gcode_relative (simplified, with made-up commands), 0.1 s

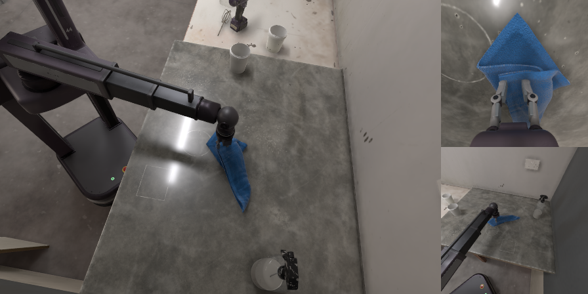R 707 367 935, 0 0 -100, 47 88 0, 24. Camera 1000 -11 1809, -30 37 -88, 68 73 8

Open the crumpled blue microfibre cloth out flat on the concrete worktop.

G91 G1 X0.0 Y0.0 Z0.8
